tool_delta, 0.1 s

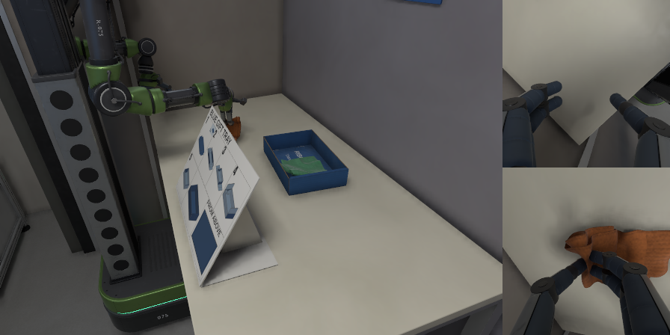R -109 544 1243, 6 90 42, -13 43 -89, 1, tips 0 -7 147, 12 12 147, -12 11 147. L -403 512 1369, 34 93 15, -59 34 -74, 66, tips 0 42 146, 12 -41 146, -12 -41 147. Base. Camera 625, -2 53 85, 100 4 0

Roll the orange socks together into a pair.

R501489498481501501499t500521489i500485494m500484493 L500500500500500500501t500500500i500500500m500500500 B500500500
